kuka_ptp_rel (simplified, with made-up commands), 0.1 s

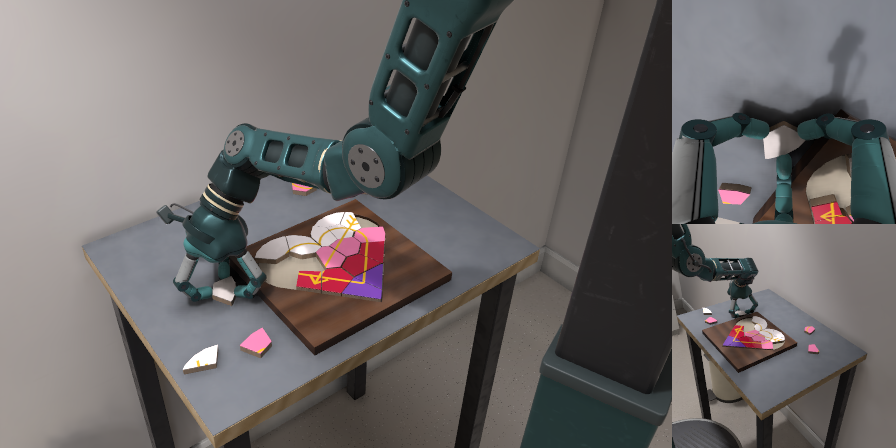R joints 9 10 65 42 -70 90, 443 15 4, 1 0 -100, -37 -93 0, 39, tips 0 -27 136, 22 13 136, -26 15 137. Torso joints 830. Base. Camera -137 568 731, 44 -66 -61, -83 -55 0

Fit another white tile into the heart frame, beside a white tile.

PTP_REL {A1 0.01, A2 -0.88, A3 3.80, A4 -0.65, A5 -2.19, A6 2.02}
GRIP(23.3)
